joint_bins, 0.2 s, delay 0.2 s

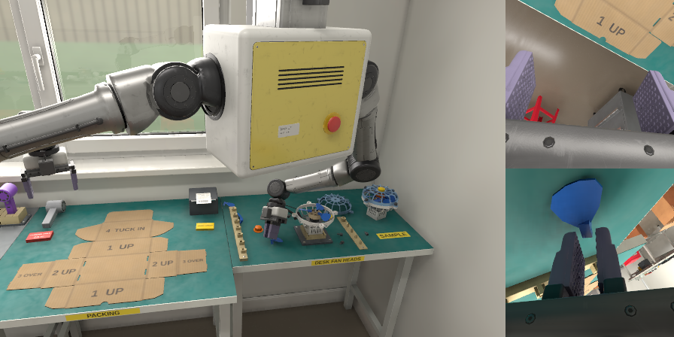R joints 11 35 -56 86 72 -70 115, 266 -169 793, -41 44 -80, -91 -15 39, 15. L joints -8 79 -6 117 74 -83 27, 360 480 1100, 0 0 -100, 0 -100 0, 94. Torso joints 543. Base. Camera -605 426 1540, 79 -46 -41, -49 -87 3

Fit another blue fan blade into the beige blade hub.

128 128 128 128 128 128 128 40 127 128 129 128 128 128 128 255 128 128 128 128
